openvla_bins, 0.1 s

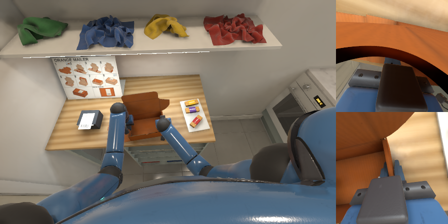R -32 63 930, -4 -4 100, 99 -14 4, 17. L -252 103 886, 0 52 86, 99 -14 9, 3. Base. Camera 853, 0 -53 -85

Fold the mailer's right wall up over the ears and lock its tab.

140 127 129 128 129 127 30 139 127 129 128 128 128 0 128 128 128
